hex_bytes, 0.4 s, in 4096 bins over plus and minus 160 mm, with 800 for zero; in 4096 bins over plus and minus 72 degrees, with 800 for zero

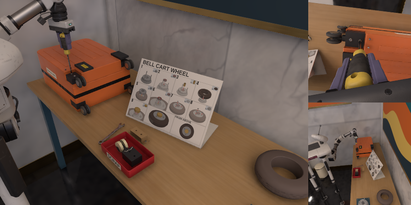R -412 404 1103, 1 100 0, -88 1 48, 33. Base. Camera 745, 0 55 84, 100 0 0

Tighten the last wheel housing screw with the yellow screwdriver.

7F78087F17F57EE283FDD800800800
